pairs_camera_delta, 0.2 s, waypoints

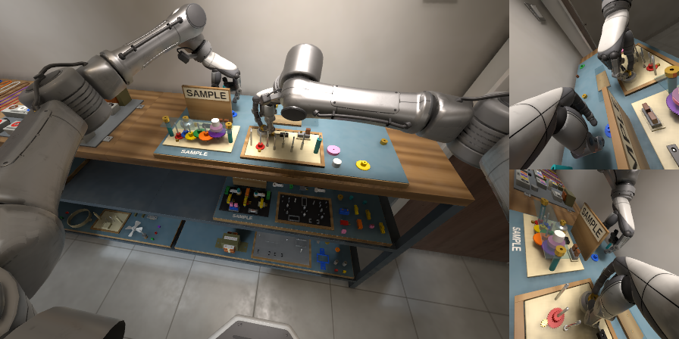R 28 -128 635, 0 68 74, -51 -63 58, 3, tips 18 38 122, 20 66 123, 7 48 68, -11 46 61. L -88 -240 712, 0 68 73, -100 7 -7, 12, tips 15 -31 134, 16 -71 135, 7 -47 80, -11 -43 71. Base. Camera 1294, 0 -68 -74

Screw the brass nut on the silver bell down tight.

R: position x=+0 y=+0 z=+1 rotation rx=+0.0 ry=+4.0 rz=+4.3 grip=-3 thumb thumb_x=+4 thumb_y=+33 thumb_z=-19 index index_x=+6 index_y=-32 index_z=-22 middle middle_x=+0 middle_y=+0 middle_z=+0 ring ring_x=+0 ring_y=+1 ring_z=+0 | L: position x=+0 y=+0 z=+1 grip=+1 thumb thumb_x=+0 thumb_y=+0 thumb_z=+0 index index_x=+0 index_y=+0 index_z=+0 middle middle_x=+0 middle_y=+0 middle_z=+0 ring ring_x=+0 ring_y=+0 ring_z=+0 | base forward=+0 left=+0 turn_left=+0.0
